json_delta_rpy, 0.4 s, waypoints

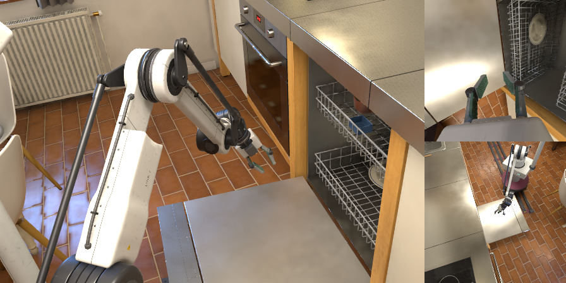R 795 158 511, 39 -30 -87, 69 -53 49, 38. Base. Camera -145 -529 1418, 59 59 -56, 64 -76 -12

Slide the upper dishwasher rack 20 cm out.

{"arm": {"position": {"x": 73.2, "y": -67.9, "z": 77.6}, "rotation": {"roll": -4.2, "pitch": -6.2, "yaw": 0.2}, "grip": 0.36}, "base": {"forward": 0.0, "left": 0.1, "turn_left": 0.0}}
